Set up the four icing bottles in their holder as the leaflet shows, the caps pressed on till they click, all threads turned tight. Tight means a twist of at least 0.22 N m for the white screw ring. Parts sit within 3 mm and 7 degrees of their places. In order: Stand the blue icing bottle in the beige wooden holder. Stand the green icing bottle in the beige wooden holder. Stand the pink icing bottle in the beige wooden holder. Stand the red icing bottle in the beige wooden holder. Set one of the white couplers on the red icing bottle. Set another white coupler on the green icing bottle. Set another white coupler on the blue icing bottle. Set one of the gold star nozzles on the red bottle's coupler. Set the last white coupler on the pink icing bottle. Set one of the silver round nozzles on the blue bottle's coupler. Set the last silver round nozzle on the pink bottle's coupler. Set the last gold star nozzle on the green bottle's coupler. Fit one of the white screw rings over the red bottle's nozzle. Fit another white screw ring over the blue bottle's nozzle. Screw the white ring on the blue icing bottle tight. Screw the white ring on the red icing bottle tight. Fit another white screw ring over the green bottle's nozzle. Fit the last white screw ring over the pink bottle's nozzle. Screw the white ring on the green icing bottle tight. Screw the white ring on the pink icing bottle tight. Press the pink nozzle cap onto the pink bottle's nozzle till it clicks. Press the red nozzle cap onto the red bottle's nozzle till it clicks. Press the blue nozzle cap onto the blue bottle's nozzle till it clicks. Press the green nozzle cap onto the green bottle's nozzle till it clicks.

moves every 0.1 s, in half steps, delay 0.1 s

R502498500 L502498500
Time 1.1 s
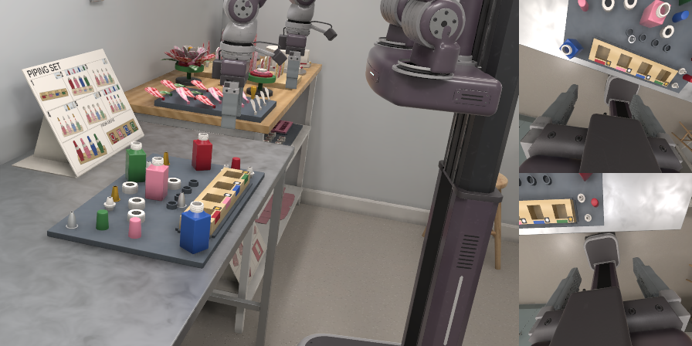C520 R530579645500600500508500600094e561460653 L494583554499600500507500600094e538472561

B502503499
B507510496
B514521492
B520531489
B526541485
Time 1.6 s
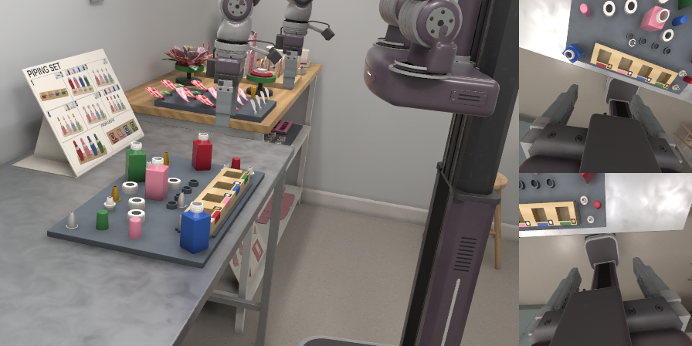C520 R527579642500600499509501600094e558460649 L490583552499600499509501600094e534473558

B531547483
B535552481
B537555480
R502500502 B537555479
B536553480
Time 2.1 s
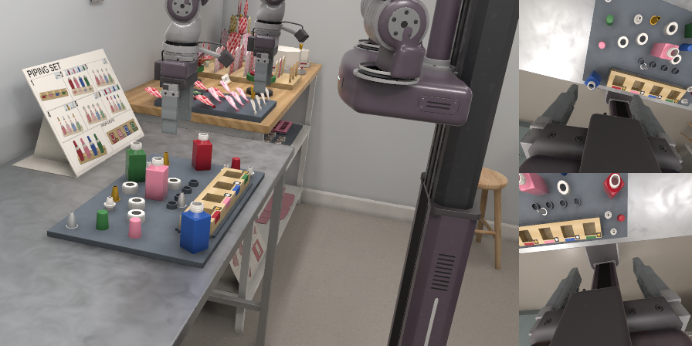C520 R508579622500600500516500599094e542460630 L465584534499600500515500599094e512473540

B534550481
B529544484
B523536487
B518527490
B511517493
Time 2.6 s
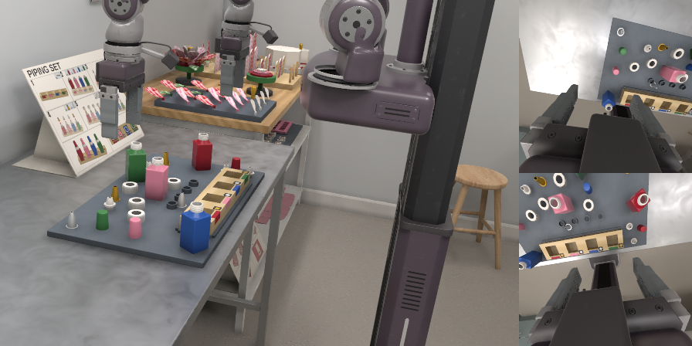C520 R491579606500600500522500598094e525460611 L443584521500600500521500598094e489472524

hold
hold
hold
hold
hold
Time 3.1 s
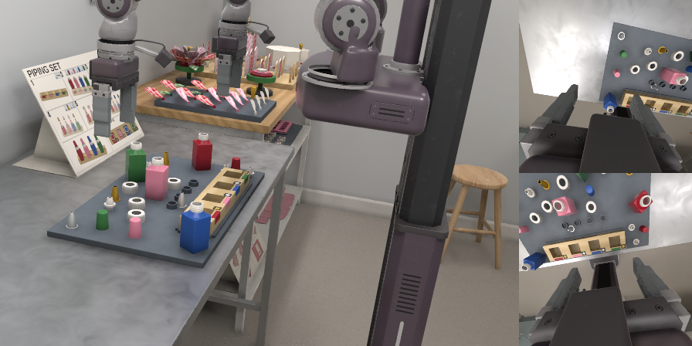C520 R490579605500600500523500597094e522460608 L441583521499600500522500598094e485472521

hold
R500504500 L500504500
R504514502e500514500 L504512502e500514500
R506528502e502530500 L506526502e502530500
R504540502e500542500 L504540502e500544500
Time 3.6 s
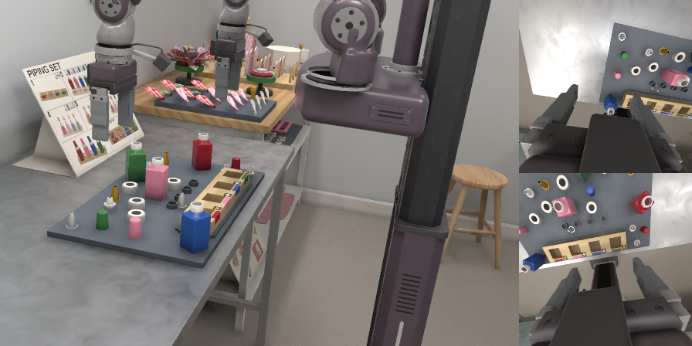C520 R489582605500600500522500597094e521462608 L440586520500600500522500598094e484474521

R502550500e492550500 L502550500e494550500
R502550500e492548500 L500550500e494548500
R502546500e496544500 L502544500e498544500
R502540500e500542500 L504538500e500542500
R504538500e502542500 L504538500e500542500
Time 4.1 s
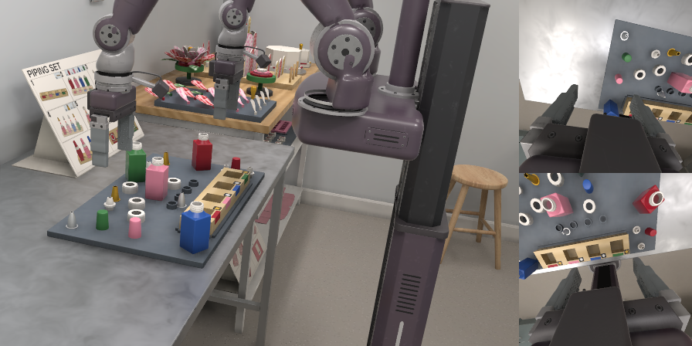C520 R489594605500600500522500597094e520473608 L440599520500600500522500598094e484486521

R504536500e502540500 L502536500e500542500
R502540502e500542500 L502540502e500544500
R500542502e498544500 L502540502e500544500
R502542500e500544500 L502542500e500544500
R502536500e504540500 L502536500e502540500
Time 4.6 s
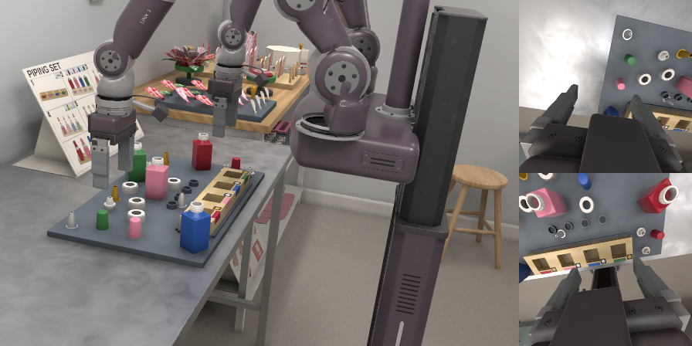C520 R489605605500600500522500597094e520485608 L441610521499600500522500598094e484497521

R502526500e510534501 L502526500e504534500
R502512500 L502512500e504518500
hold
hold
hold
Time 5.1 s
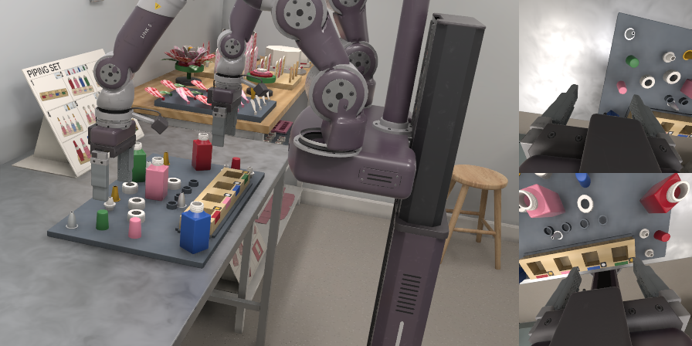C520 R490610605500600500522500597094e522491608 L441614520499600500522500598094e485503521

hold
R482502503500494500468 L518498503500506500468
R458506506500486500500 L538498504500512498500
R429508508500478500500 L558498505500520498500
R409510511500472500500 L572498506500526500500
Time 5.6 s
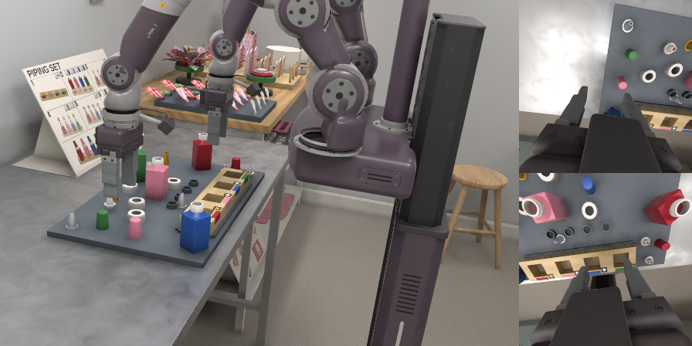C520 R483611605500600500516500599062e519493608 L445614521500600500528500596062e486502521

R393512512500466502500 L584496507500530500500
R383514513500462502500 L592496507500532500500
R379512513500462502500 L594498507500532498500
R383512513500464502500 L592498505500532498500
R395512512500468502500 L582500505500530498500
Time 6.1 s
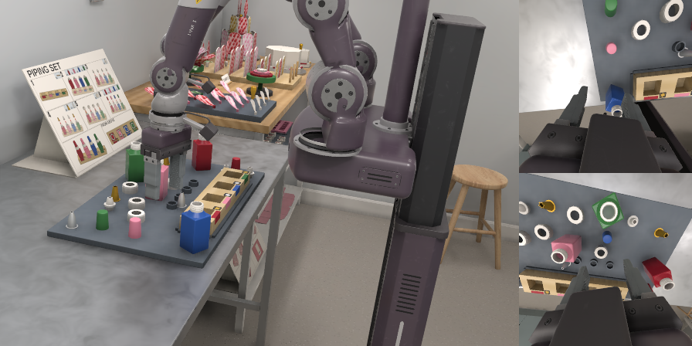C520 R454614608501600500484500599062e503506610 L467614523500600500553500585062e496495522

R409510511500472504500 L572502506500526500500
R431506508500478504500 L552506505500520500500
R454504505500486502500 L536508502500514498500
R478502503500494502500 L518506501
hold
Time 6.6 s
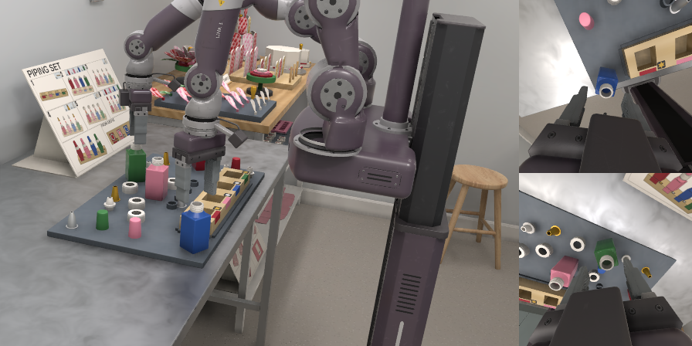C520 R435616610501600500465501594062e493520611 L481616524500600500568500573062e502492523

L502498500500500500500
L502498500
hold
R502498500
hold
R504496500 L504498502
